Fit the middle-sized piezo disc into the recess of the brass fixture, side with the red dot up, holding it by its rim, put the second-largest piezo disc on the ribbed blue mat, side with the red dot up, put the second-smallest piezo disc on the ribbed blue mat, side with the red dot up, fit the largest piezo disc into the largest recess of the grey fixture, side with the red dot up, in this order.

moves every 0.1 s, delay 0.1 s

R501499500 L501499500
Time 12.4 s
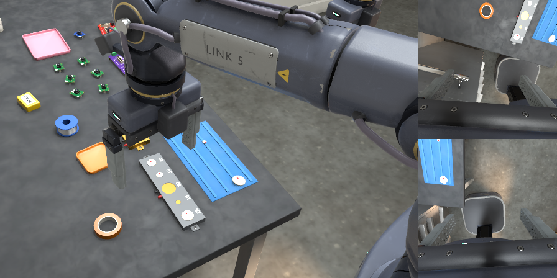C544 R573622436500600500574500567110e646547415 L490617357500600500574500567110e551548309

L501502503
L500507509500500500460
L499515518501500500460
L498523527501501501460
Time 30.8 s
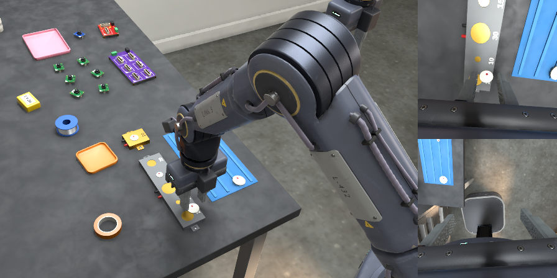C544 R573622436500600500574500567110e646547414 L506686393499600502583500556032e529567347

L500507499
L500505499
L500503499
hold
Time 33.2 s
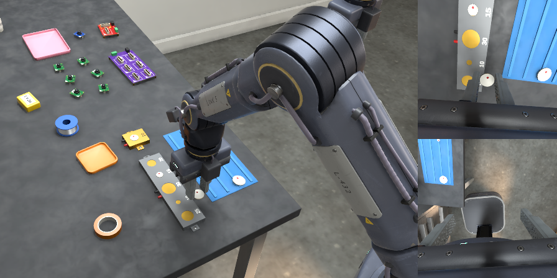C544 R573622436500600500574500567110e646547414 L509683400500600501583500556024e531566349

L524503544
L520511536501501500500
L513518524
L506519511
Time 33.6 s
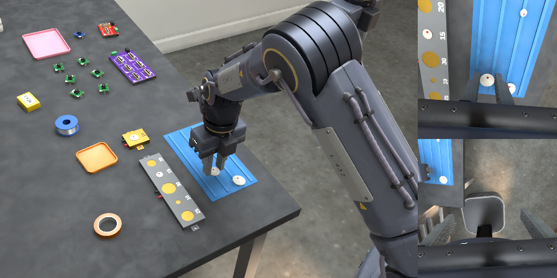C544 R573622436500600500574500567110e646547414 L517687417500600501584500555024e535573363

L503514504
L501507500
hold
hold
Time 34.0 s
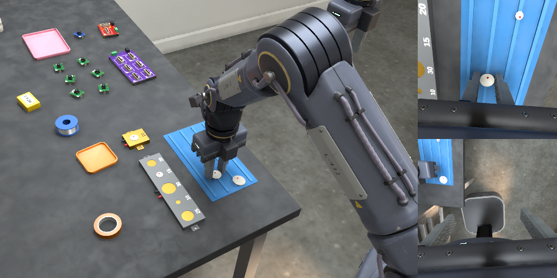C544 R573622436500600500574500567110e647547414 L518691418500600501584500555024e534575366

hold
hold
hold
L500500498
hold
hold
hold
L500500499500500500512
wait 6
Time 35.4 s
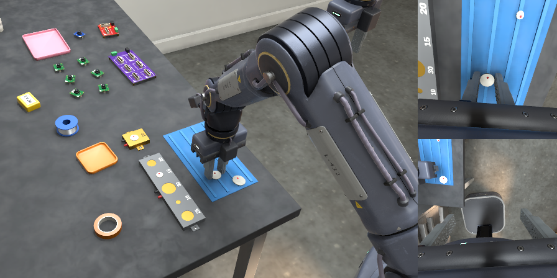C544 R573622436500600500574500567110e646547414 L518691418500600501584499555030e534575365

hold
L500495499
L499488499
L490481499
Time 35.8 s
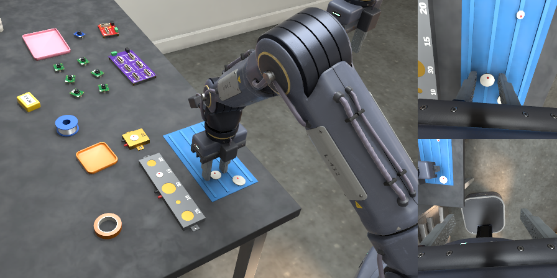C544 R573622436500600500574500567110e646547414 L518690418500600501584499555036e534575365

L476478497501498499500
L460482495502497499500
L449491493503497499500
L448499493503497498500
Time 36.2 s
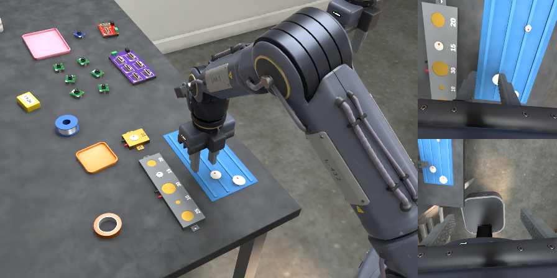C544 R573622436500600500574500567110e646547414 L506682416500600503582498557036e529574358

L449502492502496498500
L459504494502497499500
L475508496
L489508498
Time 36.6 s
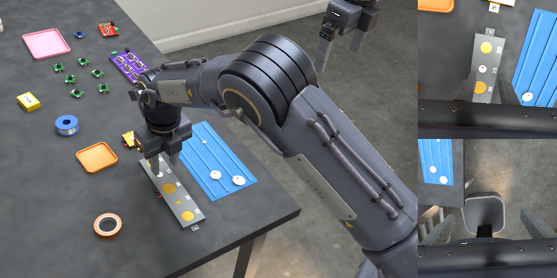C544 R573622436500600500574500567110e647547414 L488683413503600506580494560036e522580356

L497505499
hold
hold
hold
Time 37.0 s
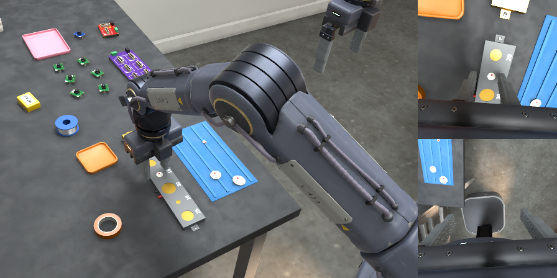C544 R573622436500600500574500567110e647547414 L485686413503600507580494560036e521583356

hold
hold
L501498501
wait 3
L501503499
L501507499
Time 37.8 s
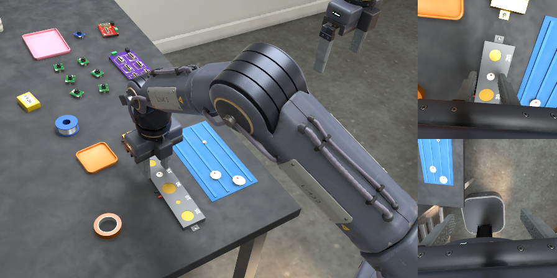C544 R573622436500600500574500567110e647547414 L485686413502600507580494560036e521583356

L501508499
L500506499
L499503497
L497501496
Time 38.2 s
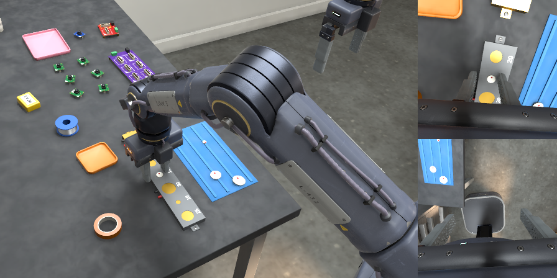C544 R573622436500600500574500567110e647547414 L485689413502600507580494560036e520584357

hold
L498499498500500501495
L499499498497500504500
L499499498495500507500
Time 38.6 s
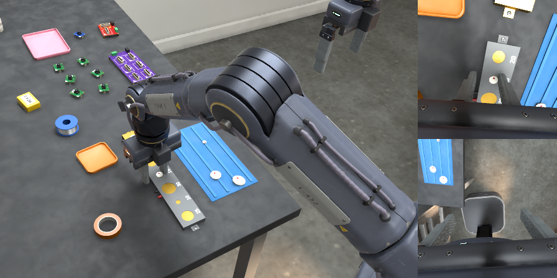C544 R573622436500600500574500567110e647547414 L485689413503600507580494560037e520584356

L499499498496500506500
L498499497498500503495
hold
L497500497499500501495
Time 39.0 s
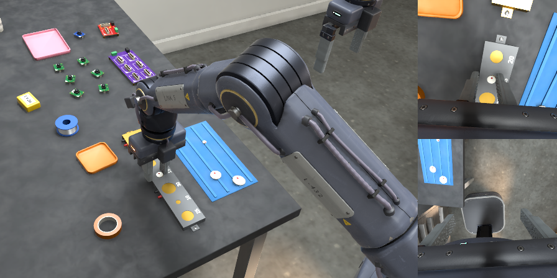C544 R573622436500600500574500567110e647547414 L485689413497600503580501560029e523583360

L498500498
L498500498500499501495
L499500499500499500500
L500499499500500500495
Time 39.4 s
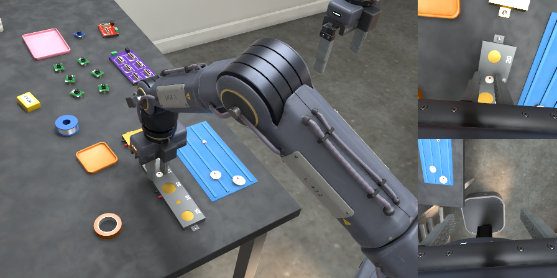C544 R573622436500600500574500567110e646547414 L486689414497600503580500560022e523583360

L501499500500500500500
L501499500500500500495
L501499500501500500500
L500499499501500499495
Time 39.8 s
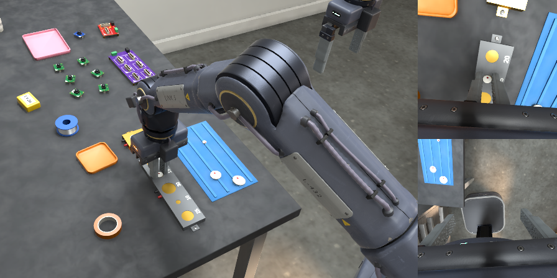C544 R573622436500600500574500567110e646547414 L487689414499600503580499560015e523583360

L501498500501500499500
L503498501
L504499502
L505499502500500501500
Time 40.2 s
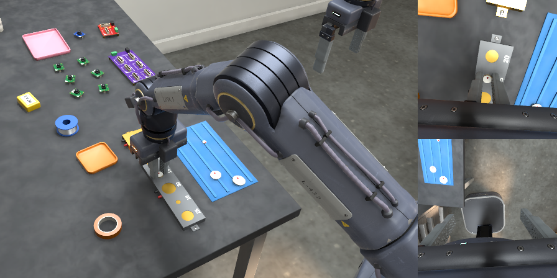C544 R573622436500600500574500567110e647547414 L487689414500600504580497560014e522583359

hold
L502499501
hold
hold
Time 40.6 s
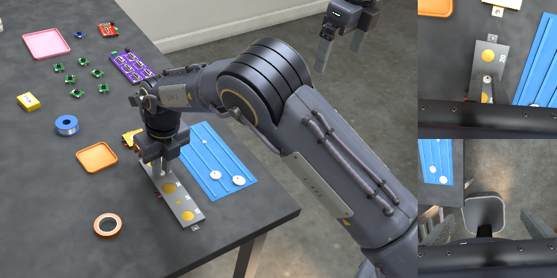C544 R573622436500600500574500567110e647547414 L488689415499600504580498560014e523583360

L501497499
L501494499
L505488501
L511483505
